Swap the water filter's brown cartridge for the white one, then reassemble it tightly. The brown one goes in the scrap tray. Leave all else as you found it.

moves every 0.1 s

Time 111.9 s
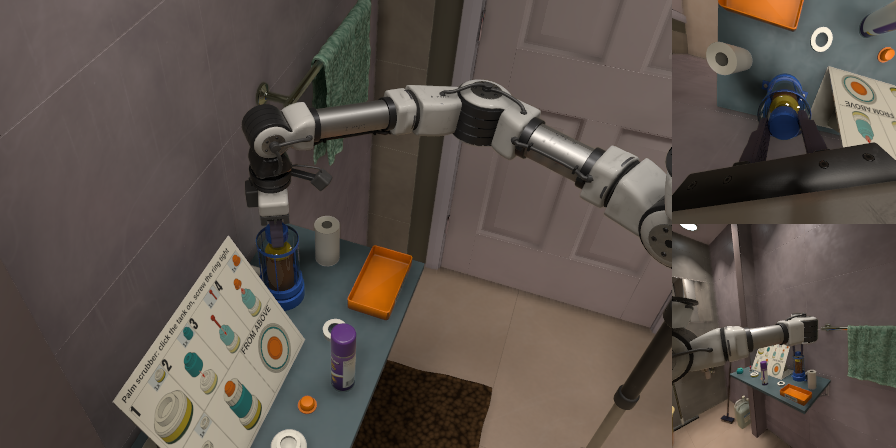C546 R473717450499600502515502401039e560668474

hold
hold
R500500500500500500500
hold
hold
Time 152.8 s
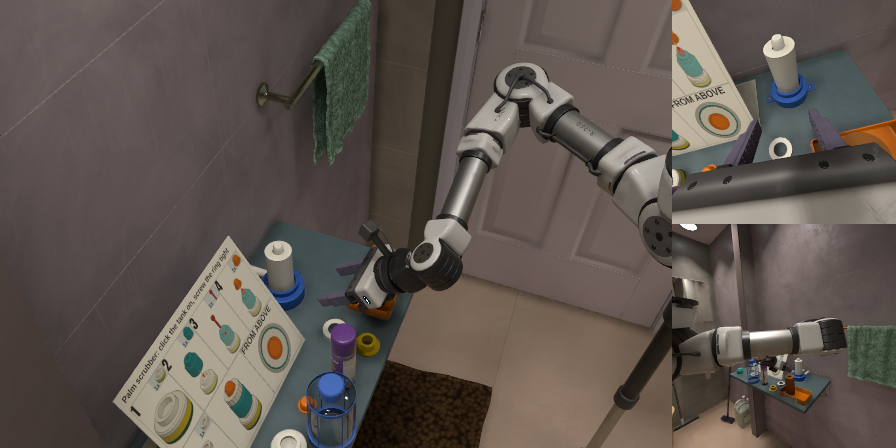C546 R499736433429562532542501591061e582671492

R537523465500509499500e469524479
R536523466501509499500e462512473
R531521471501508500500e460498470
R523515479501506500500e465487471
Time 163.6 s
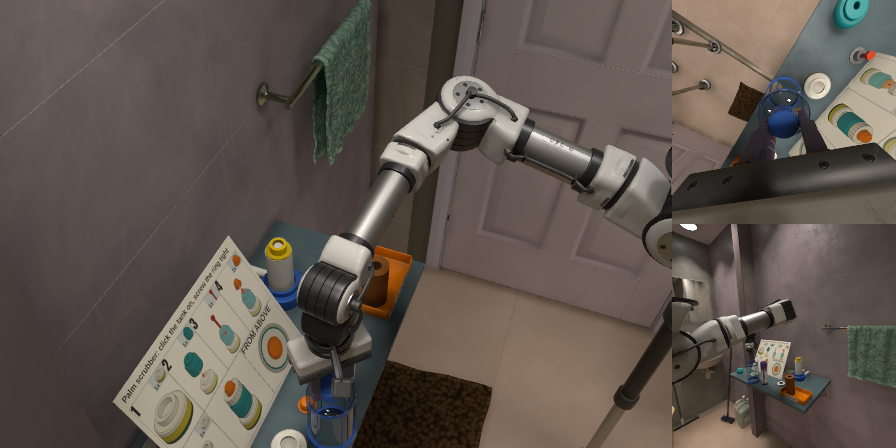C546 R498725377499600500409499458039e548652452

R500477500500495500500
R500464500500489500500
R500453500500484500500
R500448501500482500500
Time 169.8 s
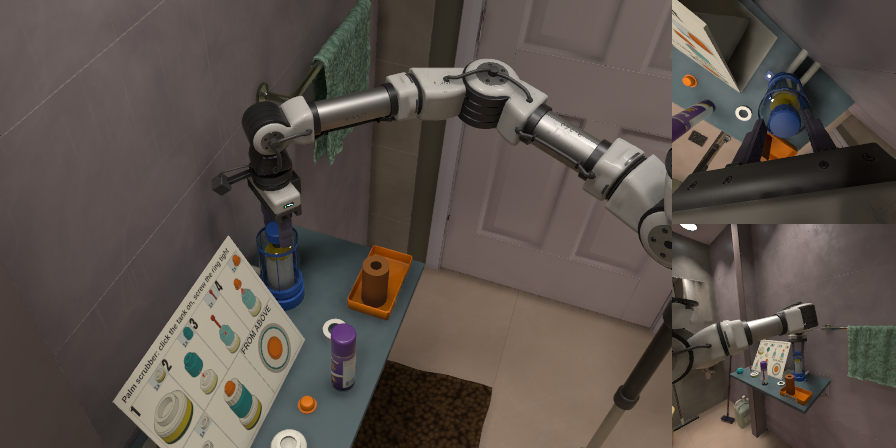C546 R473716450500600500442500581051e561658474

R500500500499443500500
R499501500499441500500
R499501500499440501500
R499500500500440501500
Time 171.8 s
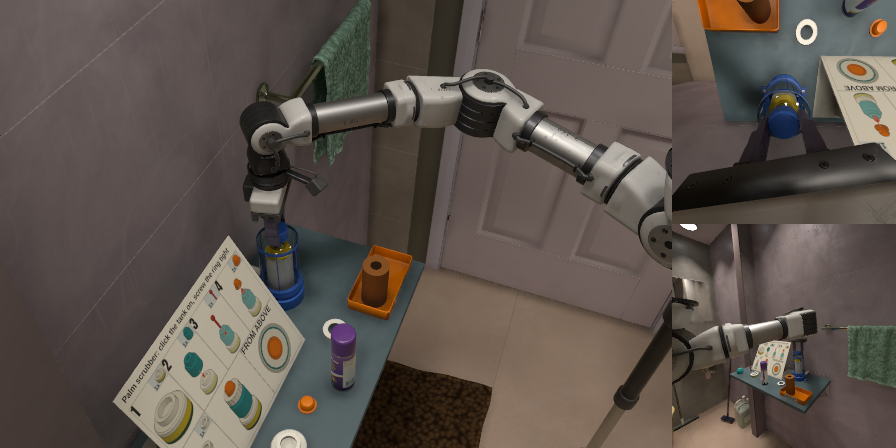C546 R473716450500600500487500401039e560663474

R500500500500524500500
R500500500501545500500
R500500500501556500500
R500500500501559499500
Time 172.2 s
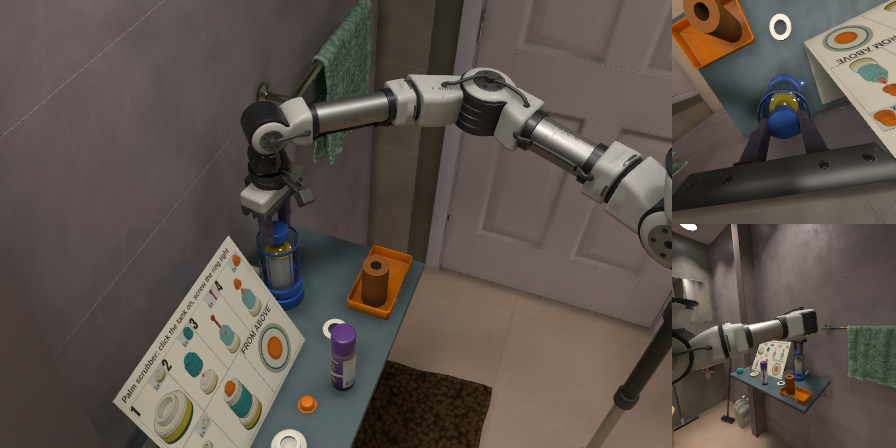C546 R473716450500600499440499420039e560662474

R500500500501559499500
R500500500502559499500
R500501500501559498500
R500501500501560498500
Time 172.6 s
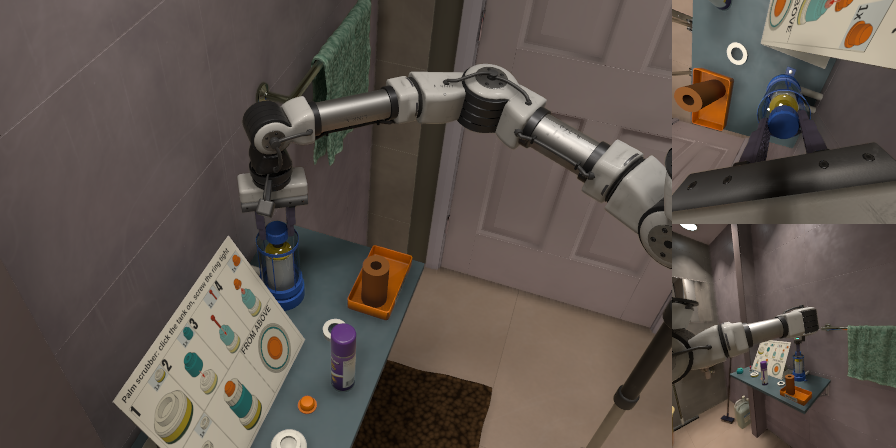C546 R473716450498600499400498491039e561661475

R500501500501560497500
R500501500501560497500
R500501499501559497500
R500501499500555497512
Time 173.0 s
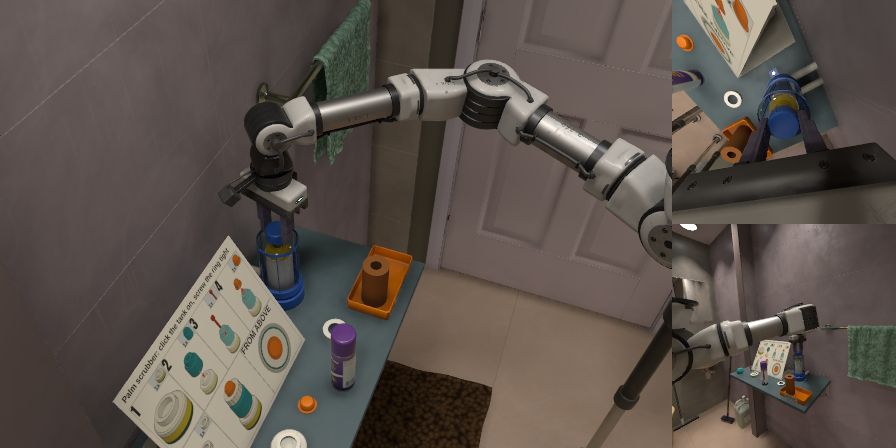C546 R473716450498600500427498568039e561659474

R500501499500536497500
R500500500499515497500
hold
hold
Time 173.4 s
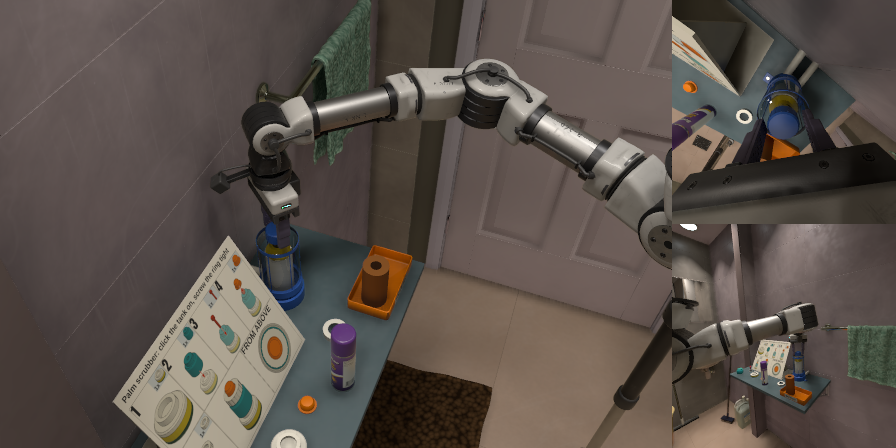C546 R473716450499600500452500588051e561658474

R500500499
R500500500500496500500
R500501500500477500500
R500500500500456500500
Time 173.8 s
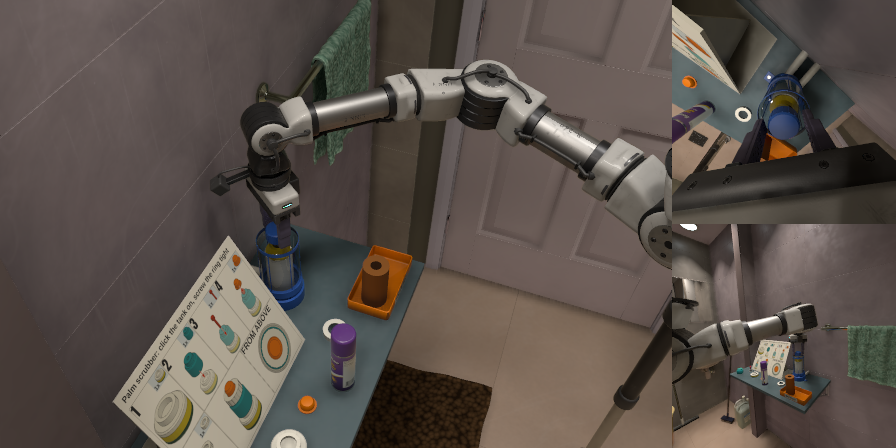C546 R473717450500600500442500581051e560658473

R500500500500443500500
R500500500499441501500
R500500500499440501500
R500500500499440500500
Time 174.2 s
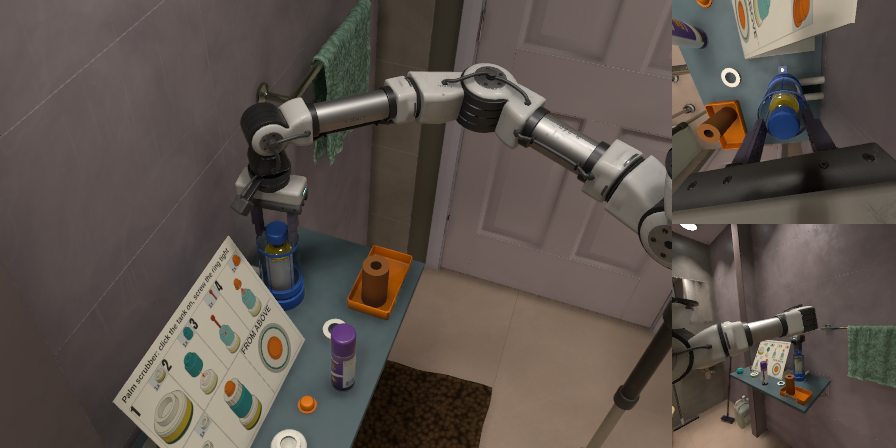C546 R473717450500600500401500514051e560660474

R500500500499441500500
R500500500499441500500
R500500501499441501500
R500500500499440501500
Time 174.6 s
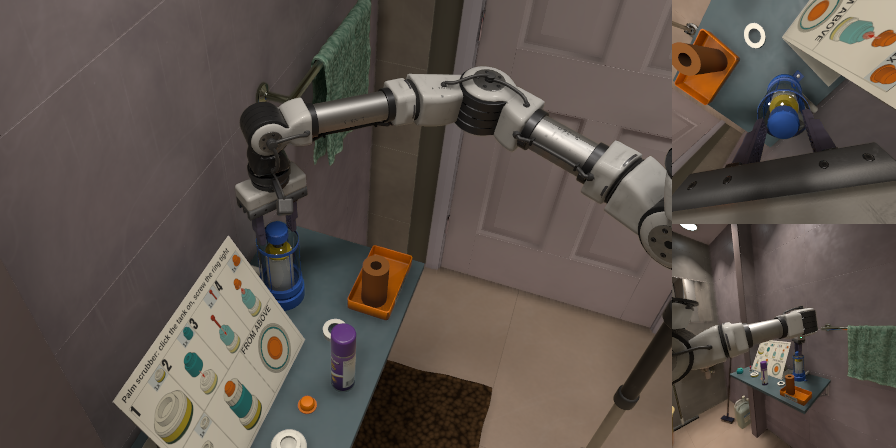C546 R473716450500600500423500436051e560662474

R500500500500440501500
R500500500500444500500
R500500500500464500500
hold
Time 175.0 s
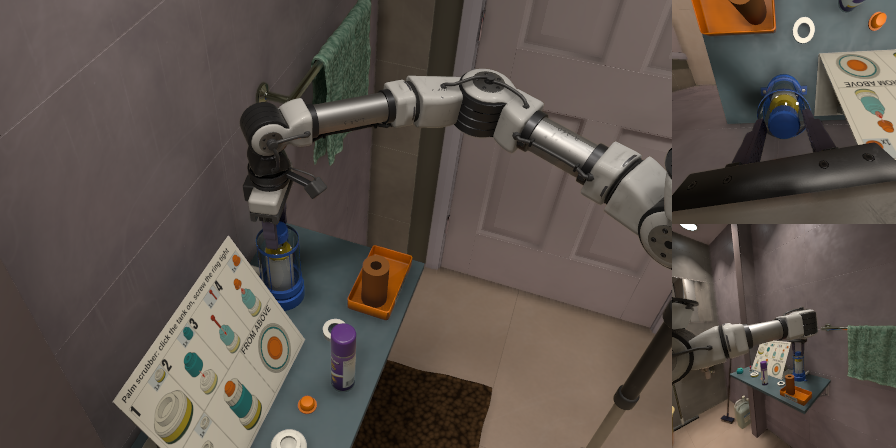C546 R473716450500600500485500401051e560663474

R500500500500498500500
R500500500500500500460
R500500500500500500460
R500500500500500500460
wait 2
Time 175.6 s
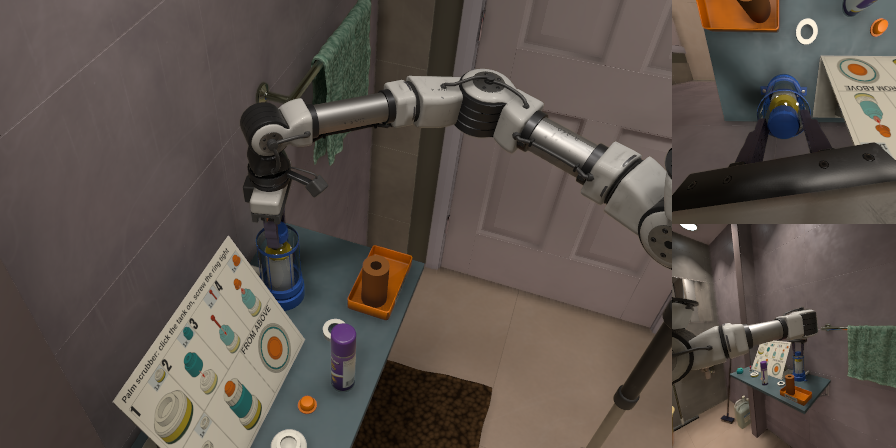C546 R473716450500600500487500401040e560663474

R500500500500500500461
R500500500500504500500
R500500500500524500500
R500500500500545500500
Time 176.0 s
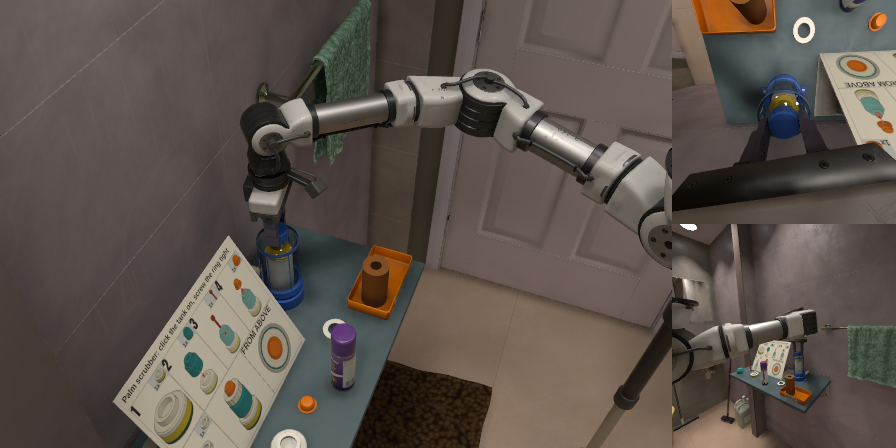C546 R473717450500600500475500403039e560662474

R500500500501556499500
R500501500501559499500
R500501500501559499500
R500501500501559499500
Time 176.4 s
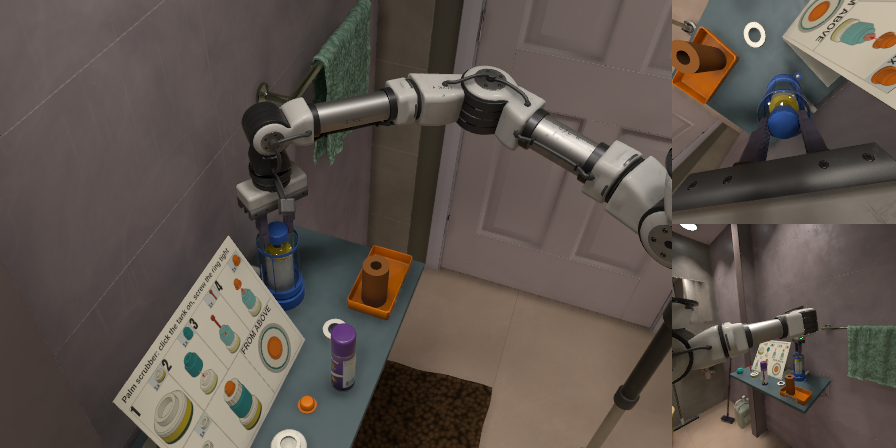C546 R473717450499600500413499451039e561661474

R500501500501559498500
R500501500501560498500
R500501500501560498500
R500501500501560497500
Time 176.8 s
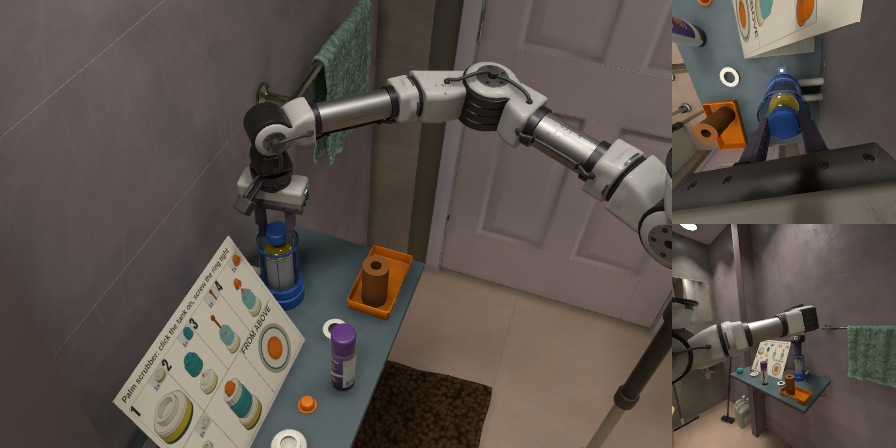C546 R473717450498600500405498532039e561660475

R500501499500559497500
R500501499500555497500
R500501499500536497500
R500501500499515497500
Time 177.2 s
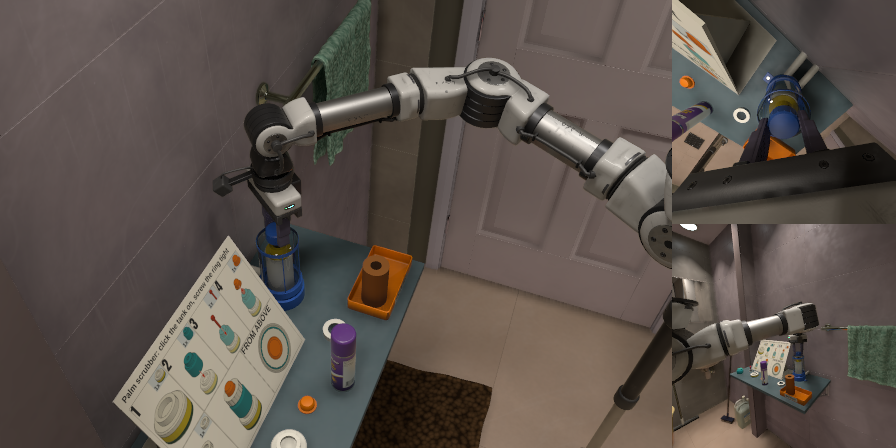C546 R473717450498600501450498586039e561658474

R500501500499503497500
hold
R500500500500500500500
hold
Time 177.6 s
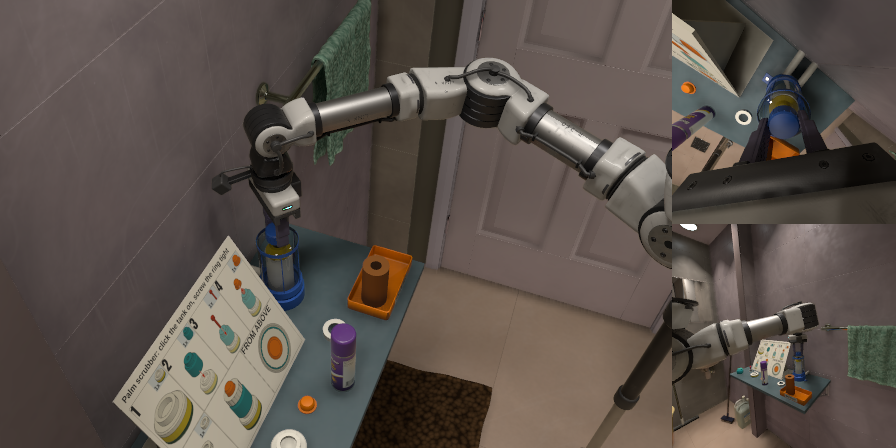C546 R473717450498600501452498588039e561658474

hold
hold
R499500500500499500512
hold
R500500500500500500500
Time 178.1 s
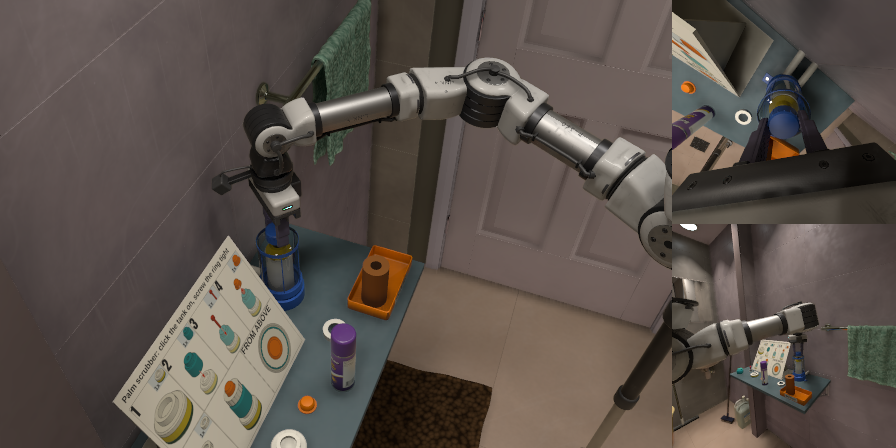C546 R473717450498600501452498588039e561658474

hold
hold
hold
R500500500500498500500
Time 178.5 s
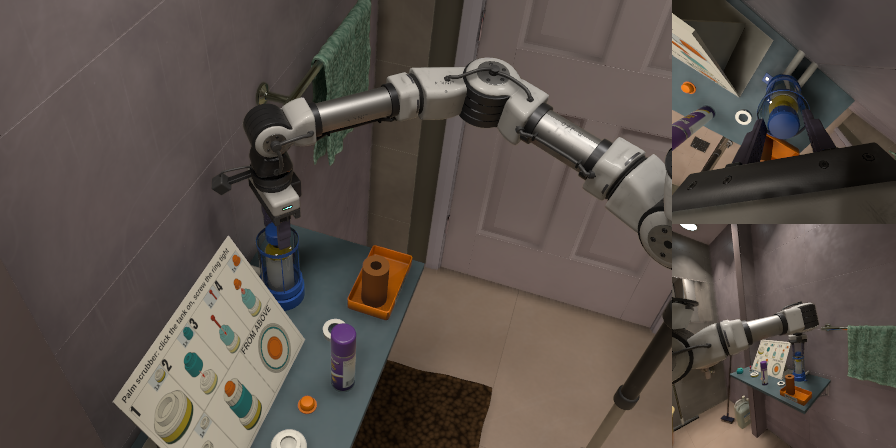C546 R473717450498600501452498588051e561658474

R500501500499482498500
R500501500499461498500
R499500499499447499500
R500500500499444500500
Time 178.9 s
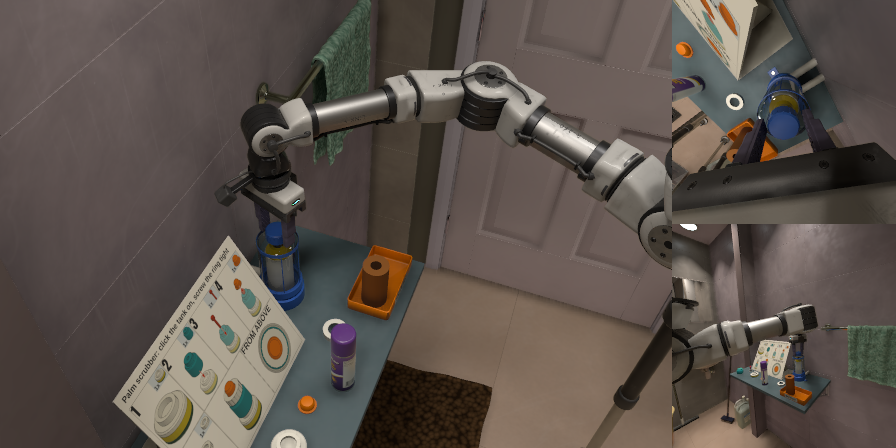C546 R473717450500600500419500558051e560659473

R500500500499444500500
R500500501499443501500
R500500500499443501500
R500500500500443501500
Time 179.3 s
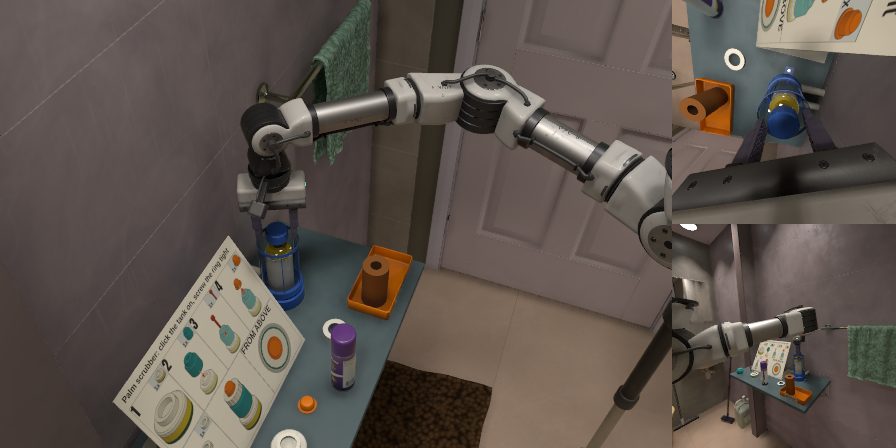C546 R473717450500600500402500482051e560661474

R500500500500444500500
R500500500499444500500
R500500500499443500500
R500500500499443501500
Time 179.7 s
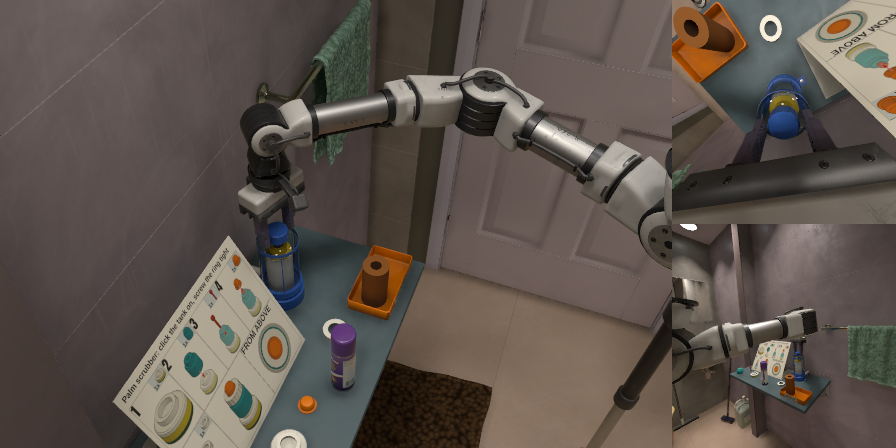C546 R473717450500600500444500417051e560662474

R500500500499443501500
R500500500500445500500
R500500500500462500500
R500500500500483500500
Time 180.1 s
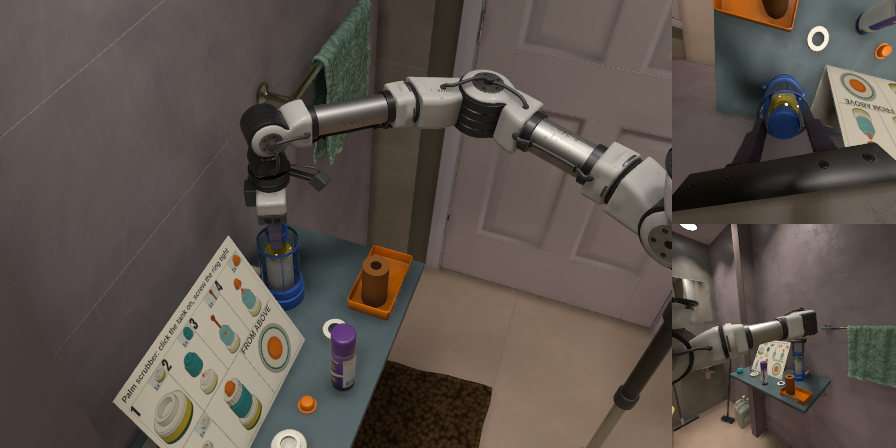C546 R473717450500600500512500401051e560663474

R500500500500496500500
R500500500500500500460
R500500500500500500460
R500500500500500500460
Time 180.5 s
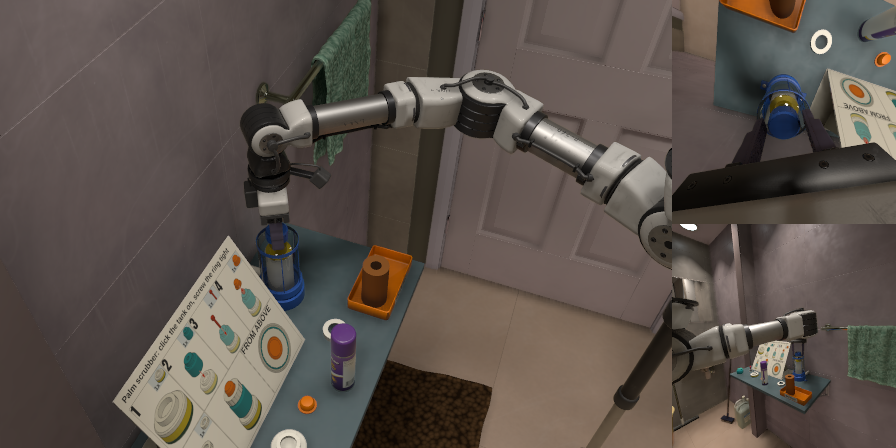C546 R473717450500600500515500401051e560663474

R500500500
hold
R500500500500500500490
R500500500500502500490
